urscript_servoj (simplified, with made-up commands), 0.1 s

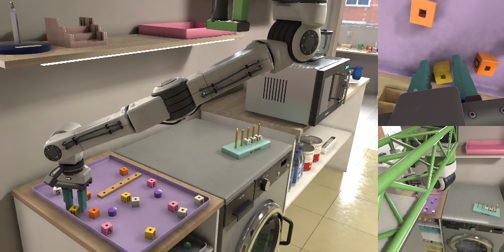R joints -70 69 102 30 -90 -66 96, 734 472 28, 0 0 -100, -85 -53 1, 33. Torso joints 579. Base. Camera -88 896 624, 62 -70 -35, -74 -67 3
servoj([-1.2222, 1.2009, 1.7883, 0.5170, -1.5685, -1.1499, 1.6783])
rq_move(164)
set_torso([0.579])
set_base([0.000, 0.000, 0.0000])

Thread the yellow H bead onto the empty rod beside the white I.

servoj([-1.2259, 1.2030, 1.7916, 0.5257, -1.5637, -1.1477, 1.6706])
